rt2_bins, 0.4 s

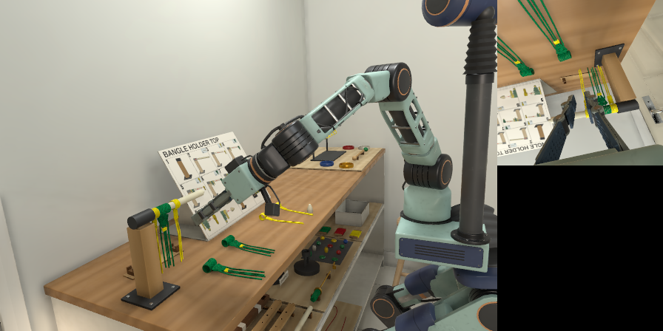R 457 552 154, 81 2 -58, -4 100 -3, 22. Base. Camera -22 1160 423, 49 -85 -21, -87 -49 -8

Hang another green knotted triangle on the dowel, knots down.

0 124 121 120 124 208 136 214 128 128 128
